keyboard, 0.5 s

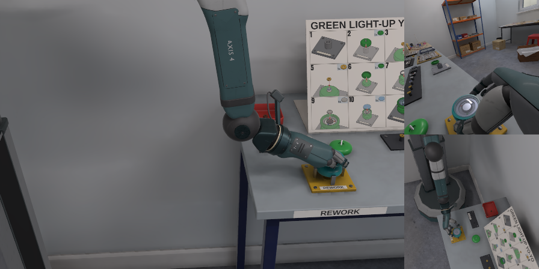R 274 564 790, 58 61 54, 68 0 -73, 35, tips 14 13 124, 15 80 126, 6 44 63. Camera 627, -1 53 85, 100 2 0

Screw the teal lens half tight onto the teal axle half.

> d3 r2 w2 k24 q20 j17 z10 thumb 1 -6 0 index 0 8 0 middle 0 0 7
